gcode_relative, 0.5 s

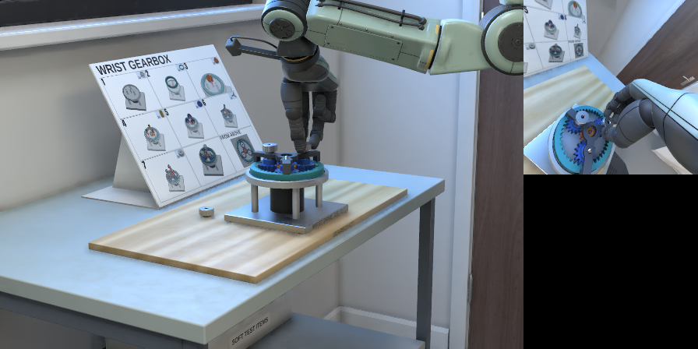R 462 92 145, 0 -2 -100, 29 -96 2, 17, tips 19 37 148, 31 75 150, 7 72 149, -13 52 68. Camera -421 1288 451, 62 -75 -24, -78 -63 -2

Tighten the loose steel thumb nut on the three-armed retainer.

G91 G1 X-0.3 Y-0.1 Z0.1 A0.0 B0.2 C28.4 S24.6
M100 (thumb) -0.4 -7.4 1.3
M100 (index) 0.1 5.1 0.6
M100 (middle) -0.2 5.6 0.9
